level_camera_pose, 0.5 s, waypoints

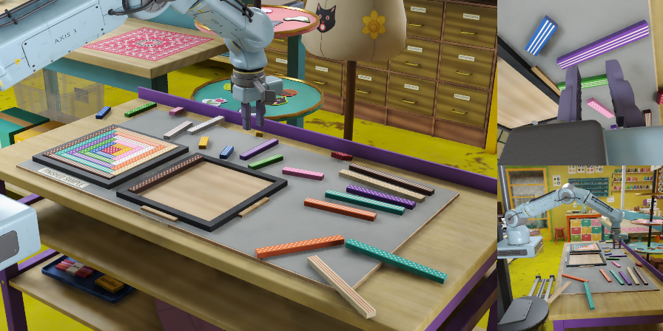R -4 559 1456, 0 100 -1, 79 1 61, 24. Base. Camera 1352, 0 41 91, 100 1 0
R499640614500600499579501561024 B500500500

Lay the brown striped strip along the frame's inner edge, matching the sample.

R505639618500600500567500574024
